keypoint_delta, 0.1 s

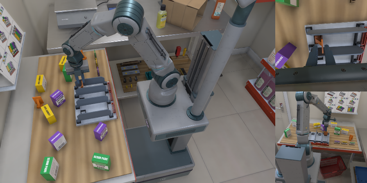R -275 803 742, 0 100 0, 97 0 26, 16. Base. Camera 918, 3 77 64, 100 -4 0

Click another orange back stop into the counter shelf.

R467476486496500488504500510 B500500500
